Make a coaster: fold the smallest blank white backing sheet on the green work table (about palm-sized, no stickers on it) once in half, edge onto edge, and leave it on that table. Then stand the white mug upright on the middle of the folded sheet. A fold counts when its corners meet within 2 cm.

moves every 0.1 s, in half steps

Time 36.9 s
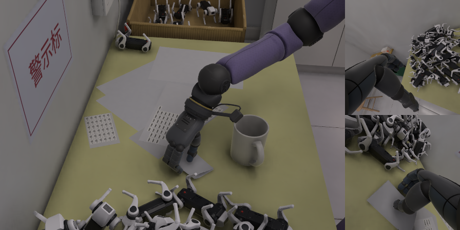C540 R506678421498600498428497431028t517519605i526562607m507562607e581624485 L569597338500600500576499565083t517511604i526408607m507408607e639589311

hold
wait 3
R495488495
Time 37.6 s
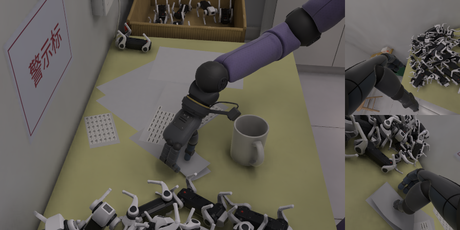C540 R504675419498600498428497431028t517518605i526562607m507562607e579624484 L569597338500600500576499565083t517511604i526408607m507408607e639589311

R482434484500498500500
R487432488500488500500
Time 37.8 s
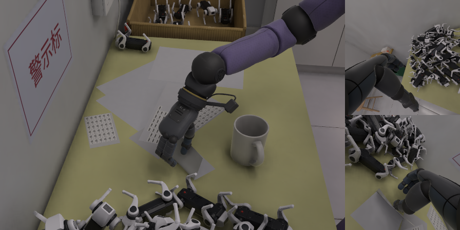C540 R502667417498600498429497429028t517518605i526562607m507562607e576623484 L569597338500600500576499565083t517511604i526408607m507408607e639589311

R495438495498476500500t500494500i500506500m500506500
R500446498498468500500t500483500i500518500m500518500
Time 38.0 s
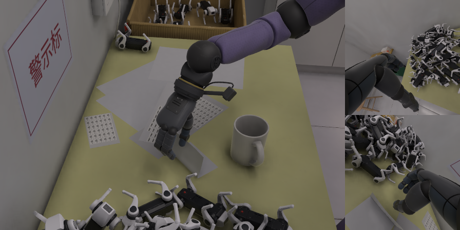C540 R501662417498600497435497424030t517518605i526563607m507563607e573620486 L569597338500600500576499565083t517511604i526408607m507408607e639589311

R502452498500464500500t500472499i500528500m500527500
R506458501500464500500t501470495i500532495m500530496
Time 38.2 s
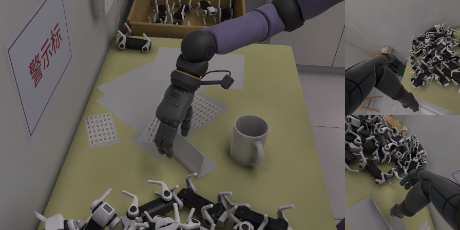C540 R501656417498600497449496414069t516498606i526583607m507583607e569616488 L569597338500600500576499565083t517511604i526408607m507408607e639589311

R508462503498464500500m500522495
R516466504500464500500t500487494
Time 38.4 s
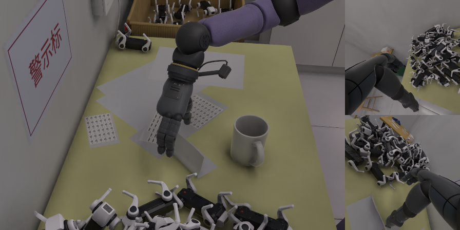C540 R502652417499600496461496408083t517485602i526597603m507597603e567613489 L569597338500600500576499565083t517511604i526408607m507408607e639589311

R524470505500464500500m500505498
R527476508500464500500
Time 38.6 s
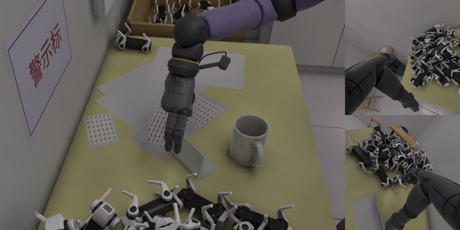C540 R505649418499600496474496403083t517481600i526600602m507600602e565611491 L569597338500600500576499565083t517511604i526408607m507408607e639589311

R529482508500466498500t501499500
R531486508500466498500
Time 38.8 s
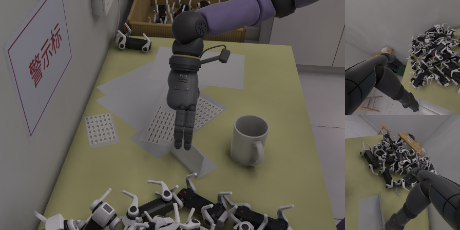C540 R508648419500600496487496401083t517481600i526600602m507600602e564609492 L569597338500600500576499565083t517511604i526408607m507408607e639589311

R531488510498464500500t499500500
R533490510498464500500t499500500
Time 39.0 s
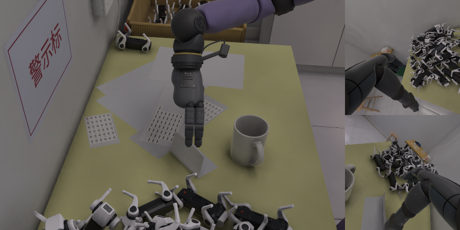C540 R510647420500600496498496400083t518481600i526600602m507600602e564608493 L569597338500600500576499565083t517511604i526408607m507408607e639589311

R533492510500466500500
R533492508500464500500
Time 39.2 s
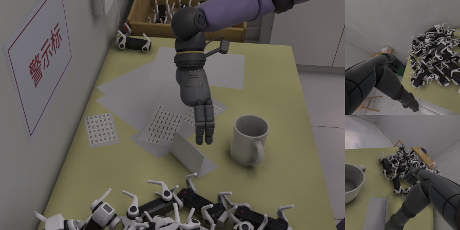C540 R514647421501600496514495401083t517481600i526600602m507600602e563607494 L569597338500600500576499565083t517511604i526408607m507408607e639589311

R531492508500464498500
R531494508500466498500
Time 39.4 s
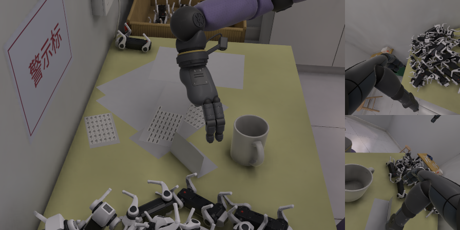C540 R517646422502600496525495403083t517481600i526600602m507600602e563606494 L569597338500600500576499565083t517511604i526408607m507408607e639589311

R533496510500464500500
R533496510500464500500
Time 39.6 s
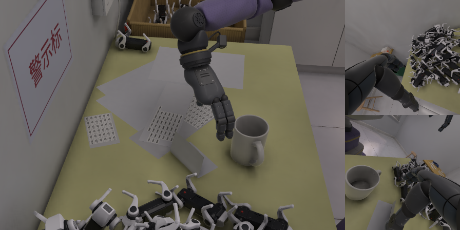C540 R521646423502600496541495409083t517481600i526600602m507600602e562605494 L569597338500600500576499565083t517511604i526408607m507408607e639589311

R533496508500466500500
R533496508500466500500
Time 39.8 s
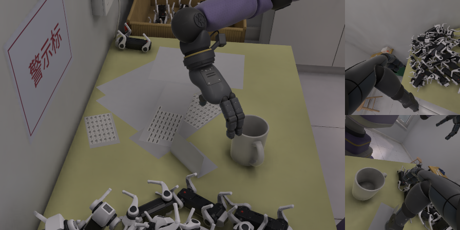C540 R523646424503600496550495413083t517481600i526600602m507600602e562605494 L569597338500600500576499565083t517511604i526408607m507408607e639589311

R533498510500464500500
R535496511498464498500
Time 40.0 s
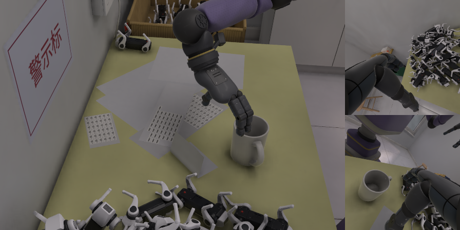C540 R528646426503600496564495423083t517481600i526600602m507600602e561605494 L569597338500600500576499565083t517511604i526408607m507408607e639589311

R537496511498464498500
R537496509500464500500
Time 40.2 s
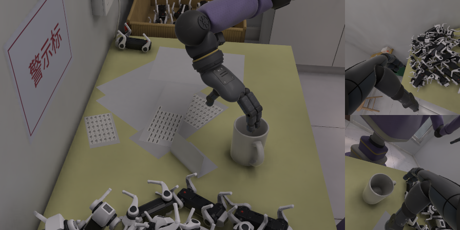C540 R531646427504600496574494433083t517481600i526600602m507600602e561604494 L569597338500600500576499565083t517511604i526408607m507408607e639589311

R539498509500464500500
R541496511500464500500
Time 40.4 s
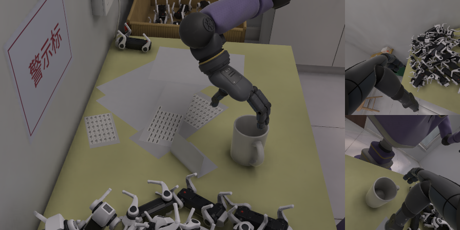C540 R536646428504600497582495444083t517481600i526600602m507600602e561604494 L569597338500600500576499565083t517511604i526408607m507408607e639589311

R543496514500466500500
R543496514500468500500
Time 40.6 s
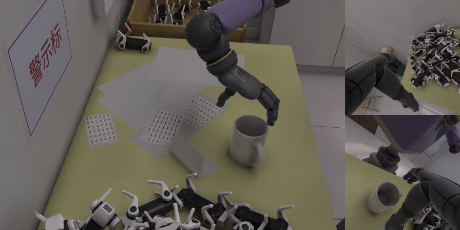C540 R540646429504600498589495455083t517481600i526600602m507600602e561604495 L569597338500600500576499565083t517511604i526408607m507408607e639589311

R539498511500472500500
R525498507500484500500
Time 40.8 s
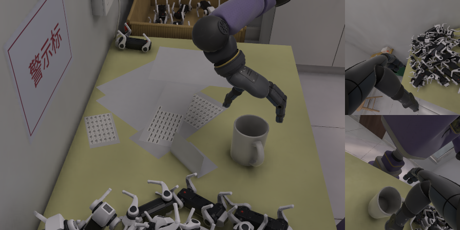C540 R543646430505600498592495462083t517481600i526600602m507600602e561603495 L569597338500600500576499565083t517511604i526408607m507408607e639589311

hold
hold
hold
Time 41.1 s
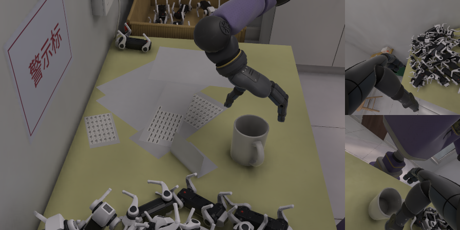C540 R544646431505600498593495464083t517481600i526600602m507600602e561603496 L569597338500600500576499565083t517511604i526408607m507408607e639589311

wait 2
R502498498
hold
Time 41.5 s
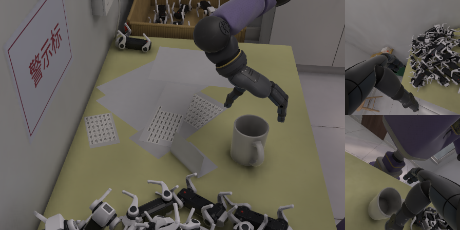C540 R544646430505600498593495464083t517481600i526600602m507600602e561603496 L569597338500600500576499565083t517511604i526408607m507408607e639589311

hold
hold
R501518504500498500500
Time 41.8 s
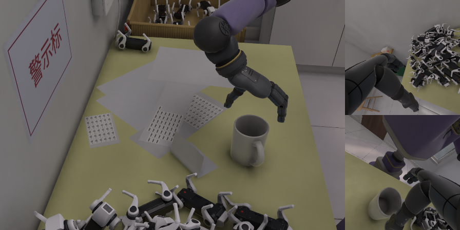C540 R544646430505600498593495464083t517481600i526600602m507600602e561603496 L569597338500600500576499565083t517511604i526408607m507408607e639589311

R499538508
R499550506
